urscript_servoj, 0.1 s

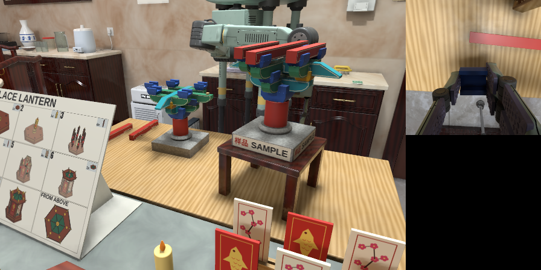R joints -24 104 -94 78 -76 89 76, 493 534 113, 0 0 -100, 43 -90 0, 33. Torso joints 616. Base. Camera 1240 942 421, -62 -68 -39, -74 68 -2
servoj([-0.4184, 1.8145, -1.6457, 1.3679, -1.3182, 1.5494, 1.3264])
rq_move(185)
set_torso([0.616])
set_base([0.000, 0.000, 0.0000])

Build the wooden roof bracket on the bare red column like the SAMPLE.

servoj([-0.3851, 1.8310, -1.6306, 1.3887, -1.3058, 1.5605, 1.3170])
rq_move(204)
set_base([0.000, 0.000, -0.0002])
